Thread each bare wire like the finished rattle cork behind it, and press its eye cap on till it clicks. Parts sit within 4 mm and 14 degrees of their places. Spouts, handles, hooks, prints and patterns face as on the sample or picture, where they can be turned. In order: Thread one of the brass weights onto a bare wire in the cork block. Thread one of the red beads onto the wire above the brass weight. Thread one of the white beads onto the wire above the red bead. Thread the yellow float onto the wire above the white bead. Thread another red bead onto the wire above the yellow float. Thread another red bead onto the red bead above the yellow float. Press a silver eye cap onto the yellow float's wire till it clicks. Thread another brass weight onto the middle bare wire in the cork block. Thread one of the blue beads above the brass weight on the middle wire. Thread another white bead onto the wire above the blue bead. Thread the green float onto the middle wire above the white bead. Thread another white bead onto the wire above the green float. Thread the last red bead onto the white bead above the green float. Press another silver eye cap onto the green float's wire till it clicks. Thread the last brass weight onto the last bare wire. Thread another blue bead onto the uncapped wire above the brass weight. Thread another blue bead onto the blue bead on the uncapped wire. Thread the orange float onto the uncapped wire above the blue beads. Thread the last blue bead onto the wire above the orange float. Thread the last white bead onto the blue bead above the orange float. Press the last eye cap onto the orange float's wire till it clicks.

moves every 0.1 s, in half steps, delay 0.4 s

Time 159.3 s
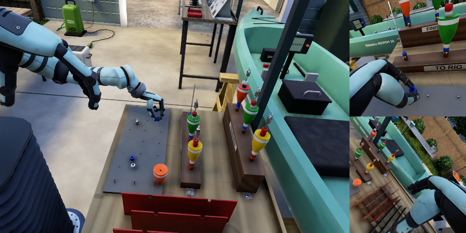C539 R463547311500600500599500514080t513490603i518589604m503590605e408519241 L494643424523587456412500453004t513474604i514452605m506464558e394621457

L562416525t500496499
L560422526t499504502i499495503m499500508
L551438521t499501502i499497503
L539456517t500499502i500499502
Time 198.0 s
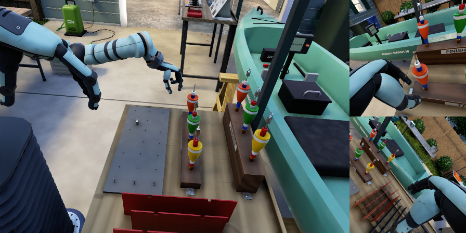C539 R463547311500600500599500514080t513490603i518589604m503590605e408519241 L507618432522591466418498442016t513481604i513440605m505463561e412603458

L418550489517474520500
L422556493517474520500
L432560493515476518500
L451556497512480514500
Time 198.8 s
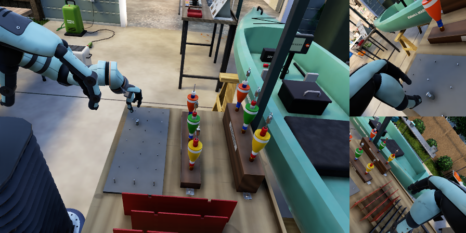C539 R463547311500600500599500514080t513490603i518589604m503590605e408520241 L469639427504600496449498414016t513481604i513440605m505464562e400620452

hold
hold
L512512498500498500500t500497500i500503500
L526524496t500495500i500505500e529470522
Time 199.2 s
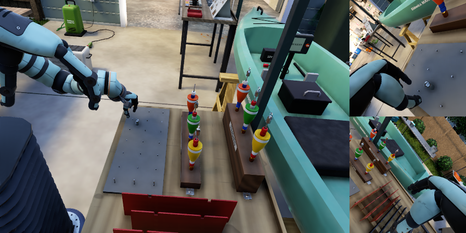C539 R464547311500600500599500514080t513490603i518589604m503590605e408519241 L466644427501600500454500411016t513481604i513440605m505464562e397626446

L524524499i500505500
L516522500t500496500i500505500
L508514499t500496500i500505500
L502508500i500505500
Lt499496500i500506500
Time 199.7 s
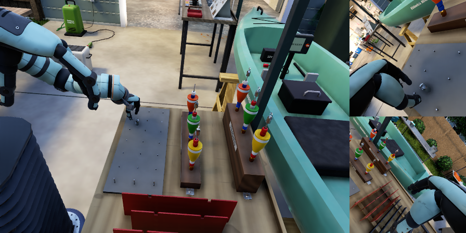C539 R463547311500600500599500514080t513490603i518589604m503590605e408519241 L469647426500600500455501411013t513479604i513443605m505464562e400623448

Lt499496500i500506500
Lt500496500i501506500
Lt500496500i501506499
Lt500495500
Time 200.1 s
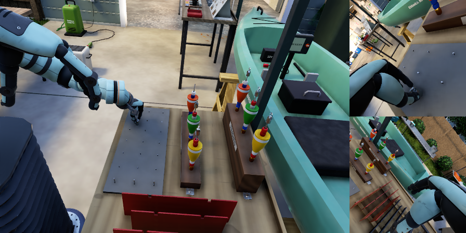C539 R464547311500600500599500514080t513490603i518589604m503590605e408520241 L472651426500600500455500411005t513474604i513448606m505464562e402621449

Lt500499499
Lt501495498i501506498m500500498
Lt501494498i501507498m500500497
L498496500t501493498
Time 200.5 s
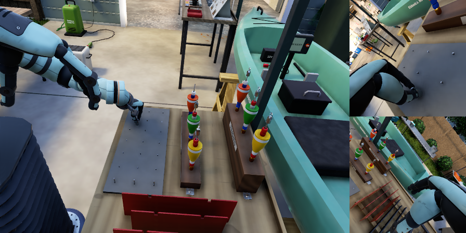C539 R464547311500600500599500514080t513490603i518589604m503590605e408519241 L472652426500600500455500411000t513470605i514454606m505464562e402621449

L498488500m500500497
L498478500500502500500t501493498i501506498m500500497
L500464502500506500500
L504448501500510500500m500500497
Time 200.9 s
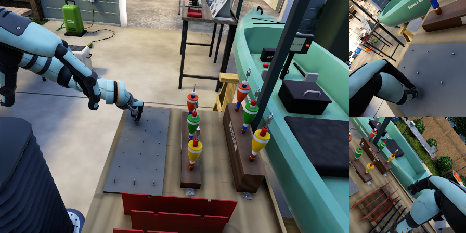C539 R463547311500600500599500514080t513490603i518589604m503590605e408519241 L472652426500600500455500411000t513469604i514457605m505464561e402621449

L510430503500520500500e518476514
L519420503500530500500e526460529
L527420506500534500500i501507498m500499498
L535422507500536500500
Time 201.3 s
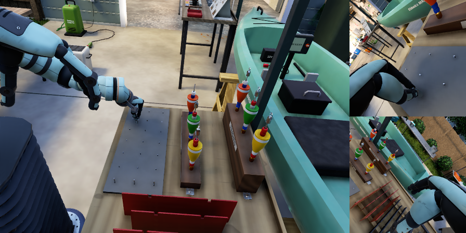C539 R464547311500600500599500514080t513490603i518589604m503590605e408519241 L472647426500600500453500412000t513468604i514457605m505463557e402621449

L546426508500536500500
L554432510500534500500
L560440512500534500500
L564446511500534498500
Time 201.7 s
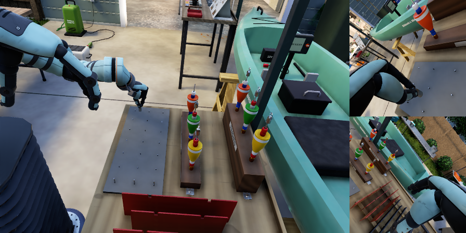C539 R463547311500600500599500514080t513490603i518589604m503590605e408520241 L477631427500600500436500423000t513468604i514457605m505463555e407614453

L566452513500534498500
L571456514500536498500
L575462514500536498500
L577466513500534498500
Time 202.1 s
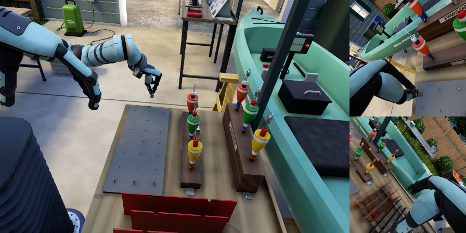C539 R463547311500600500599500514080t513490603i518589604m503590605e408520241 L489617429499600500418500443000t513469604i514458605m505462554e414602456

L577472513500534498500
L575474514500534498500
L562478511500528498500
L548482509500520498500
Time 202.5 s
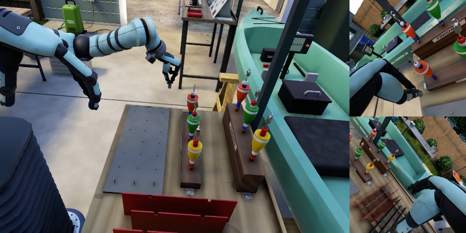C539 R463547311500600500599500514080t513490603i518589604m503590605e408520241 L505608431499600500406500467000t513469604i514458605m505462554e422592455

L525490505500512498500
Li501504499
hold
L496498503
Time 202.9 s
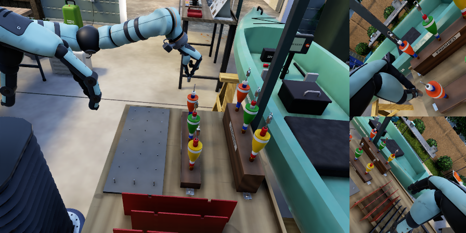C539 R464547311500600500599500514080t513490603i518589604m503590605e408520241 L520603434499600500401499489000t513469604i514458605m505462554e430581447

Lt502492497i500505498
L497498496
L500500486
L503504477
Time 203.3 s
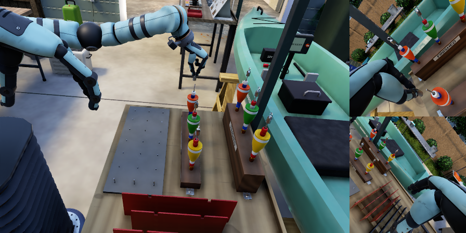C539 R463547311500600500599500514080t513490603i518589604m503590605e408520241 L525601435500600500400500497000t513468604i515458605m505462554e432578444

L501504482
L497504492
L496510499
L496514503
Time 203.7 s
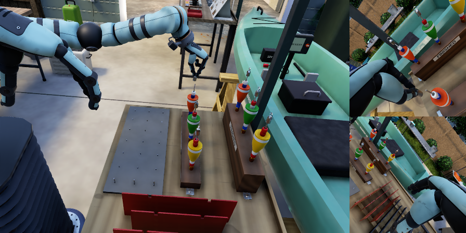C539 R464547311500600500599500514080t513490603i518589604m503590605e408520241 L526601434500600500400500496000t513467604i514457605m505462554e432578444

L496512503
L494510501
L496514501
L498520502
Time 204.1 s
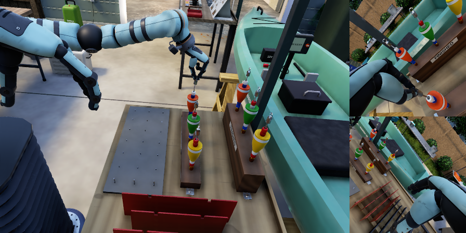C539 R464547311500600500599500514080t513490603i518589604m503590605e408520241 L526604431500600500400500496000t513467604i514457605m505462554e433579442

L501526504
L503532506t500495499i501508498
L503534506
L503532506
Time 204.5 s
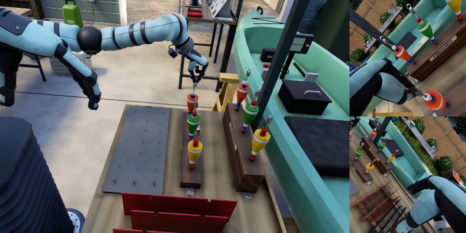C539 R463547311500600500599500514080t513490603i518589604m503590605e408520241 L526606431500600500400500496000t513467604i514457605m505462554e432581443

L501522506
L499510504
L498498502
L496490503
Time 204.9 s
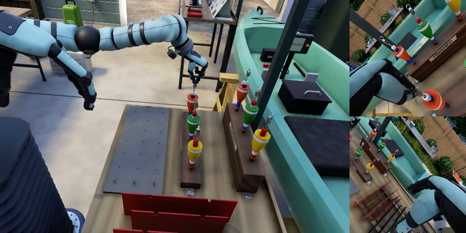C539 R462547310500600500599500514080t513490603i518589604m503590605e408519242 L526607431501600500400501496000t512468604i514458605m505462554e432581442

L494488501
hold
hold
hold
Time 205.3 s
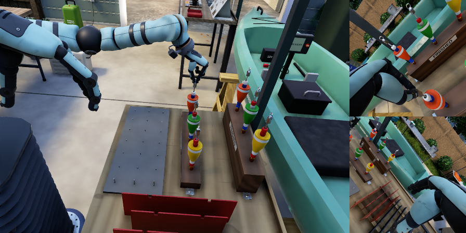C539 R464548311500600500599500514080t513490603i518589604m503590605e408520242 L526606431500600500400500496000t512469604i514459605m505462554e432580442

Lt501493498i501503499
L494490501t500498500i500501500
Lt500501500i500499500
L496492501t500502500
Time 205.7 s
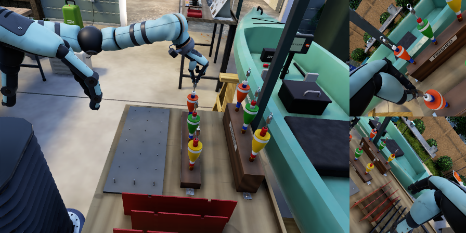C539 R464547311500600500599500514080t513490603i518589604m503590605e408520241 L526606431500600500400500496000t513470605i514459605m505462554e432581443

L496494501t500503499i500499500
L494492501t500503500i499498501
L492486503t500505500i499493501m500500501
L487478506t500510500i498483500m500501504
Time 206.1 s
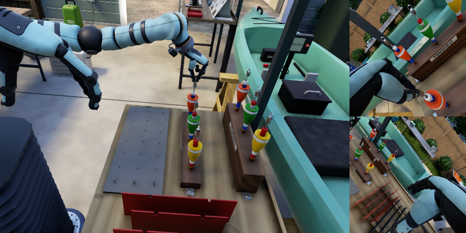C539 R464547311500600500599500514080t513490603i518589604m503590605e408520241 L526605431500600500400500496000t513470605i514458605m505462554e432580443

L469472506t500514500i498479499m500501506
L450466507t500517500i499481499m500501504
L428462508t500518500i500484500m500501503
L408462509t500515500i500487500m500500503e456518563
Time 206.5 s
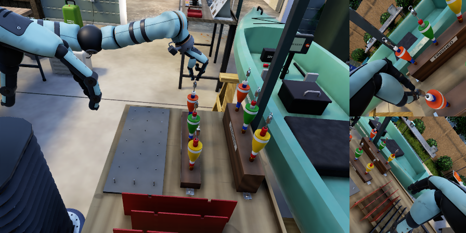C539 R464547311500600500599500514080t513490603i518589604m503590605e408520241 L526604432500600500400500496002t512474605i514455606m505462554e432580443

L402462508t500508499
L406460507t500502500
L424462507t500498500
L446468506
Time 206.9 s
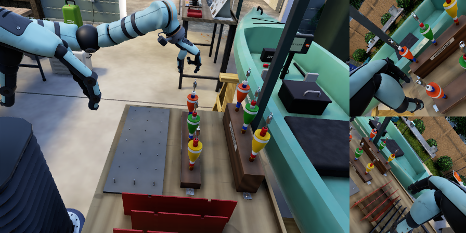C539 R464547311500600500599500514080t513490603i518589604m503590605e408520241 L516597433501600500400501496030t512491605i512433605m505464559e427583452

L472478502
hold
hold
L498498500
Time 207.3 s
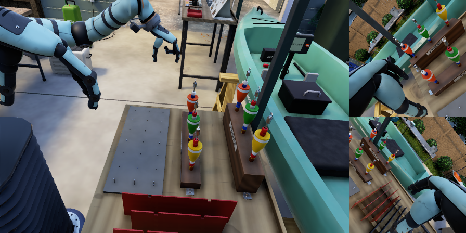C539 R463547311500600500599500514080t513490603i518589604m503590605e408520241 L498590435501600501400501496042t512499605i512425605m505464562e417584464

hold
L496496501
hold
hold
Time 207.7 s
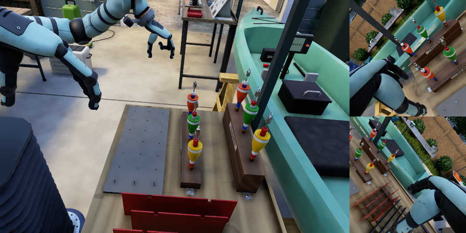C539 R464547311500600500599500514080t513490603i518589604m503590605e408520241 L493587435500600500400500496040t512497605i512425605m505464562e416582466

hold
hold
hold
hold
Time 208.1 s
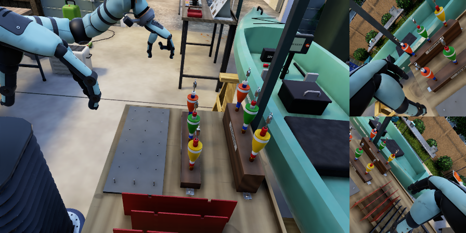C539 R463547311500600500599500514080t513490603i518589604m503590605e408520241 L493587435500600500400500496040t512497605i512425605m505464562e416582466

hold
hold
hold
hold
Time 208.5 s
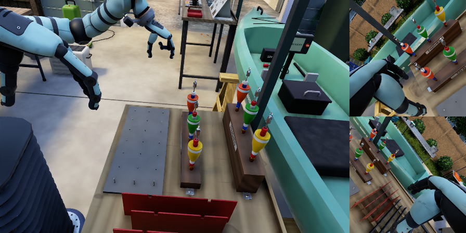C539 R464547311500600500599500514080t513490603i518589604m503590605e408520241 L493587435500600500400500496040t512497605i512425605m505464562e416582466

hold
hold
hold
hold
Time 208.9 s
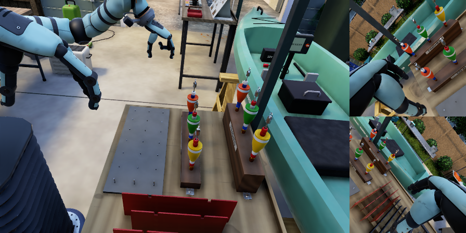C539 R463547311500600500599500514080t513490603i518589604m503590605e408520241 L493587435500600500400500496040t512497605i512425605m505464562e416582466

done
